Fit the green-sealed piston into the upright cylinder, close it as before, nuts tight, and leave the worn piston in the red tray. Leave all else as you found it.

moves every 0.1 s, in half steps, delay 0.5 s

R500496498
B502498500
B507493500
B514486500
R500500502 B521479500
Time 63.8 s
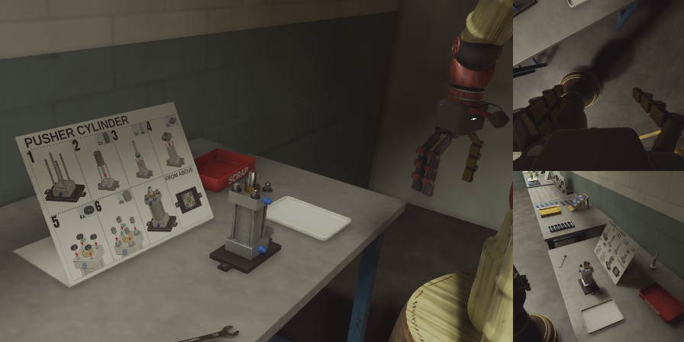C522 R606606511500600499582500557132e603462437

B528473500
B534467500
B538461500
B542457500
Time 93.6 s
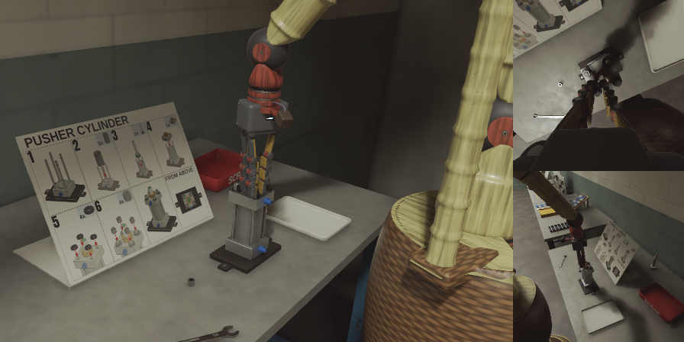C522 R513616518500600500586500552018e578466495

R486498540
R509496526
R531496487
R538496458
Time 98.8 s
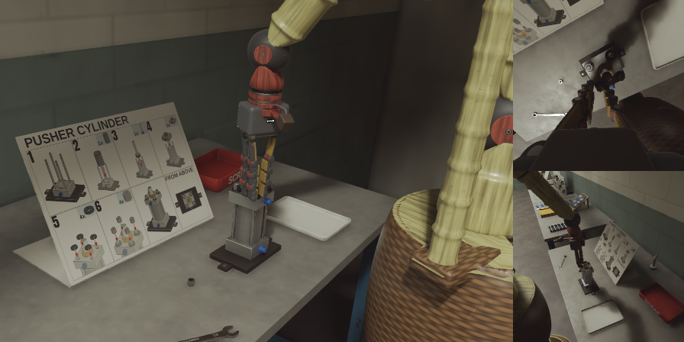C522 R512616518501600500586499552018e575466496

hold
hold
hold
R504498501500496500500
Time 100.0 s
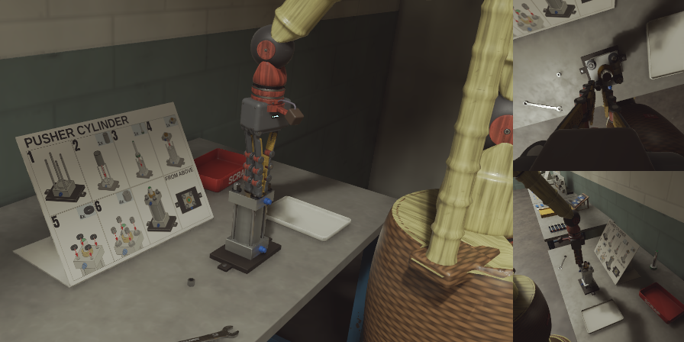C522 R514614517500600500563500578014e578465495

hold
hold
hold
R502476500
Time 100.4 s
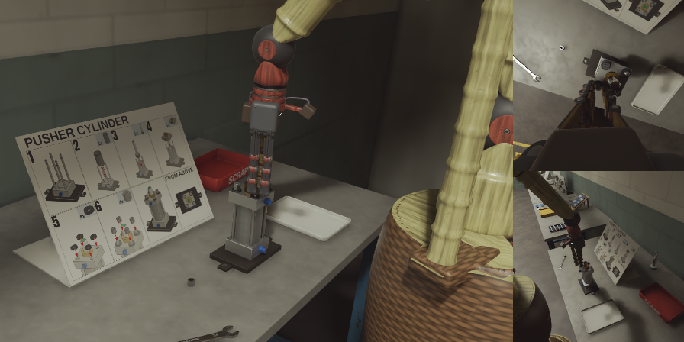C522 R514614518500600500512500599014e579465495

R500454498
R489444494
R474452487
R445472477
R416488470
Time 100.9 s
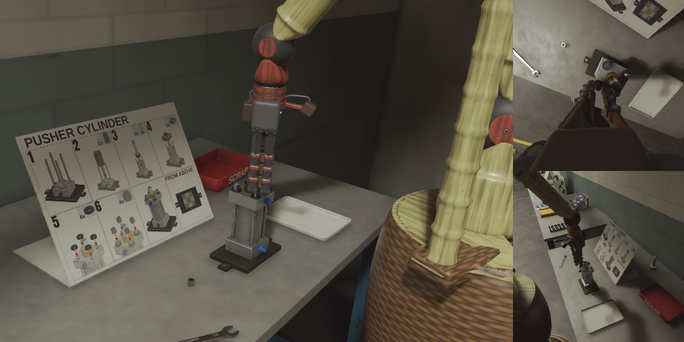C522 R514613518500600500512500599014e580464495

R397498462
R390500459
R394514458
R405534462
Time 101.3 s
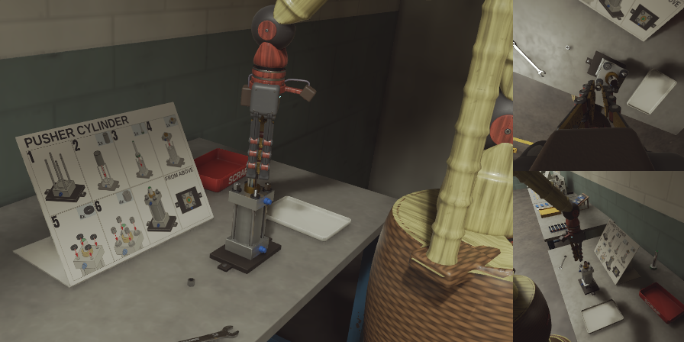C522 R511604516500600500512500599014e581462492

R430564471
R455588481
R481610492
R496620497
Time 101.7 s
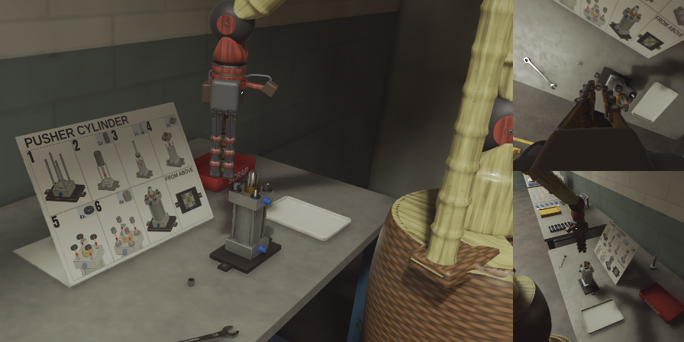C522 R489604508501600501512499599014e565468492

R504622501
R506620501
R506604501
R504586501
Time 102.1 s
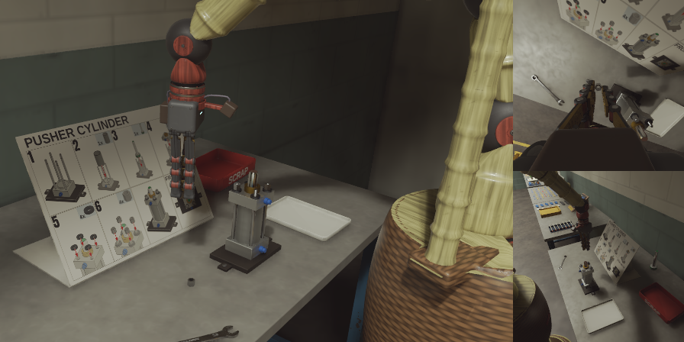C522 R476619503501600500512500599014e550479492

R504558501
R506536499500500502510
R504512501500500502508
hold
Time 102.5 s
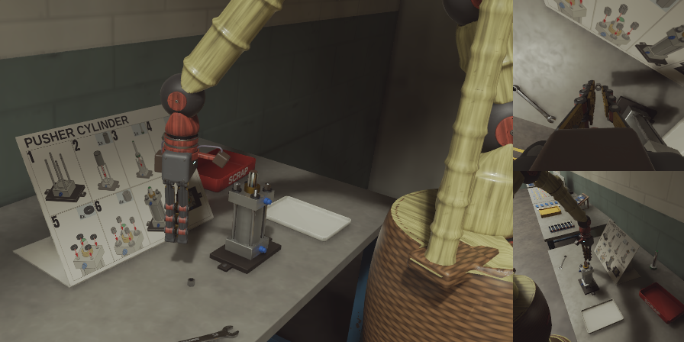C522 R475643503501600500512500599014e538492493

hold
hold
hold
hold
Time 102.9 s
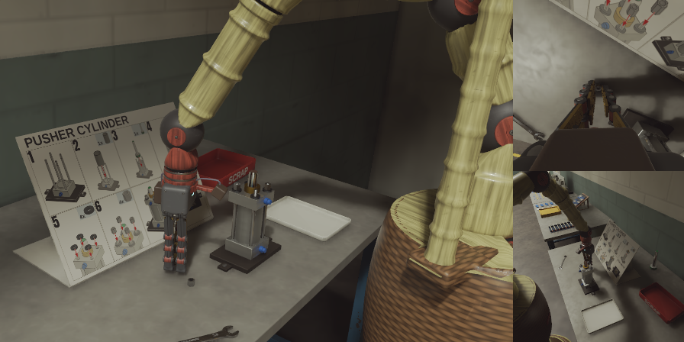C522 R475655503500600500512500599014e534498494

hold
hold
hold
R502478498500502500500
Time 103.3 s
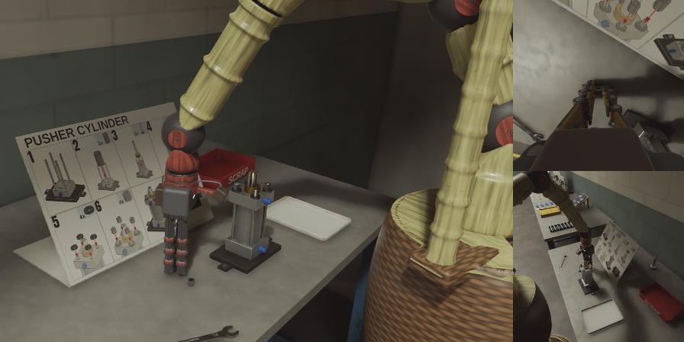C522 R475655503500600500512500599022e534498494

R502456498500504500500
R502422498500508500500
R504400499500512500500
R500376500500516500500
R502368500500518500500
R506362503500518500500
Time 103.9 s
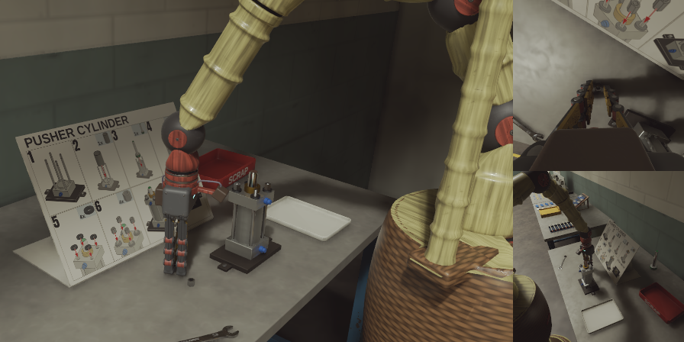C522 R475653503500600500513500599022e535496494

R515368509500516498500
R532386526500516498500
R555412545500516498500
R577444565498516498500
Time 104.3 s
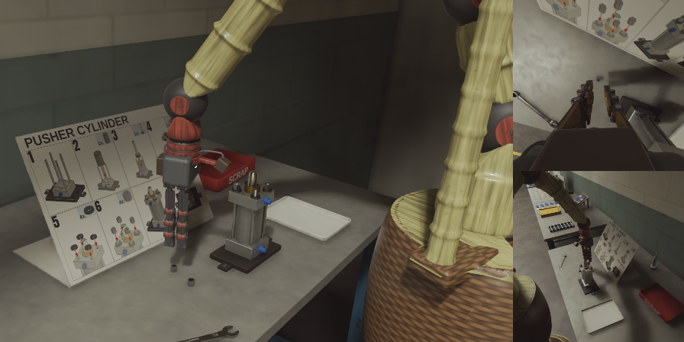C522 R476633503500600500521500598022e547482492

R593470577498516498500
R592492574500516498500
R580506564502514498500
R553530543
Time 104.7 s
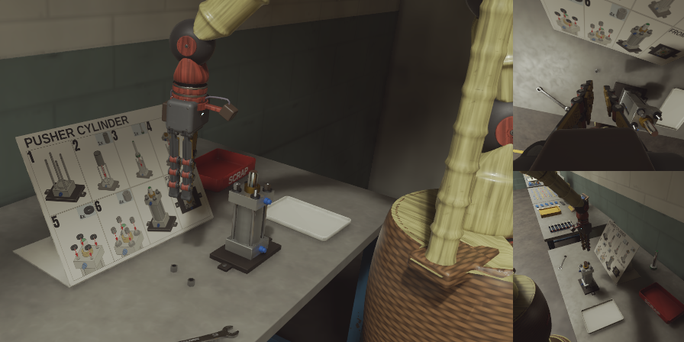C522 R479609506499600500532500595022e562470492

R530550524
R513558508
R506548503500502500500
R506526501500514500500
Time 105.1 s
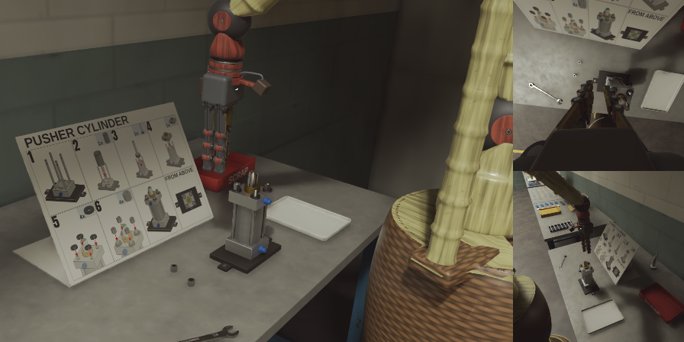C522 R496604521499600500543501590022e573465496

R506506501500526500500
R504496501502532500500
R504496501502530500485
R504496499500520500500
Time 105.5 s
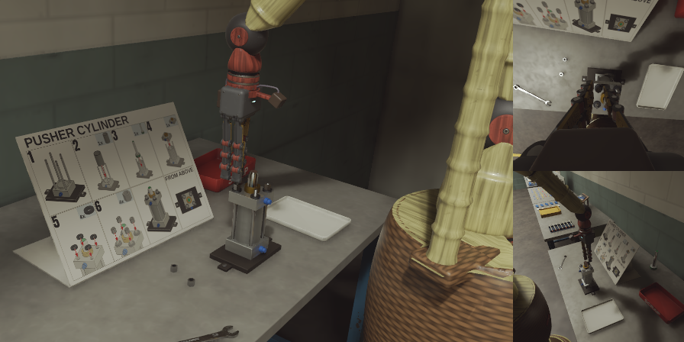C522 R501614525500600500545500590022e569469499

R502496500500510502500
R502496500500504502500
hold
hold
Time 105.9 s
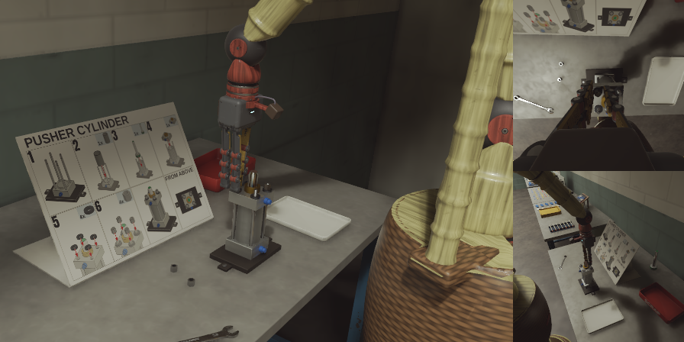C522 R502616525500600500559500580022e568469500

hold
hold
R504496499500466500500
R502496498500430498500
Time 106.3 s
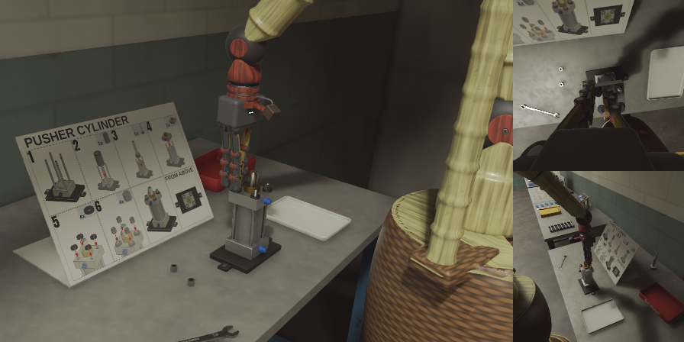C522 R501616525500600500565500576013e569469500

R503496496502398498500
R503496494502384500500
R505496495500388500500
R505496497500406500510
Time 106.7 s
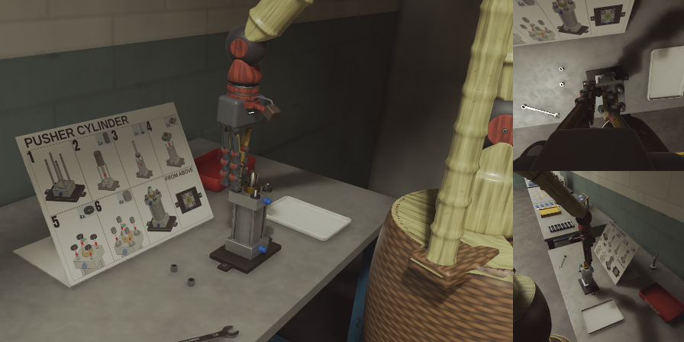C522 R501616525500600500564500577012e569469500

R504496499500442500506
R504496501500474500500
hold
R500496500502500500500
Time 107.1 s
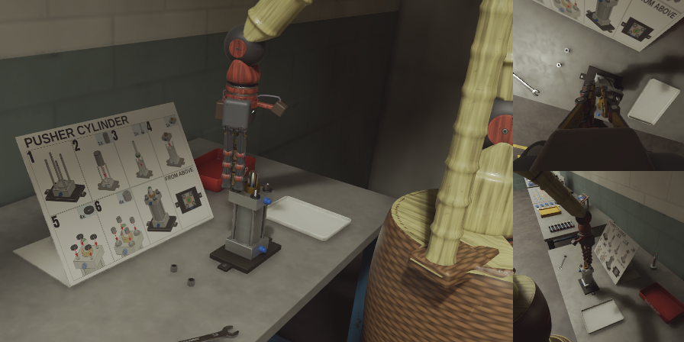C522 R501616524500600500500500600012e569469499

R485496491502526500500
R472496489500554500500
R476498508500570500500
R496498530500568500500
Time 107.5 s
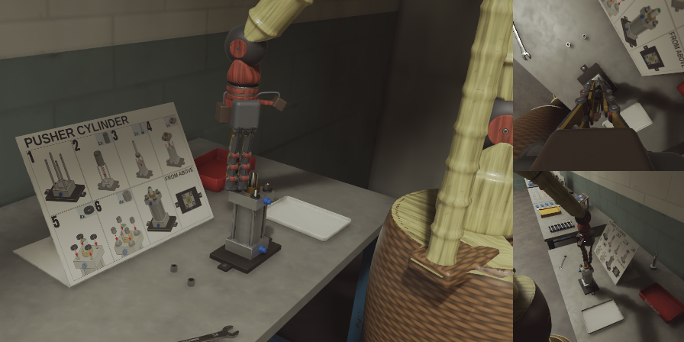C522 R501616524500600499466500594015e569469499

R532496524500546500500
R554496504
R549496487
R520496481
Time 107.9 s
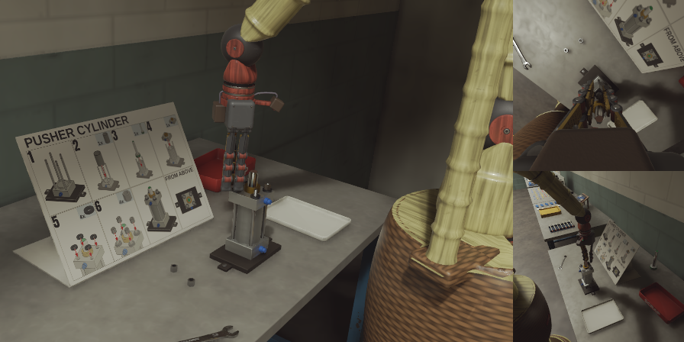C522 R497616523500600500489500599018e566471499

R476496485
R452498497
R459498515
R488498522
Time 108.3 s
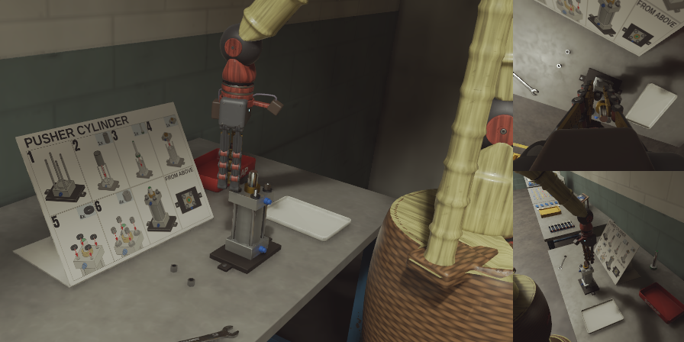C522 R502616525500600500516500599019e570469499

R532496514
R557494499
R556496484
R522496480
